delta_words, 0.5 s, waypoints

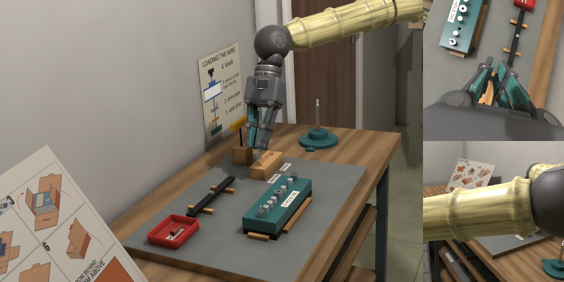R 64 448 1149, -24 88 -42, -87 0 49, 11. Base. Camera 568, -3 36 93, 100 10 0

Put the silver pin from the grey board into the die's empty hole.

R right 41 up 19 near 133 tipaway 0 close 11 B500500500
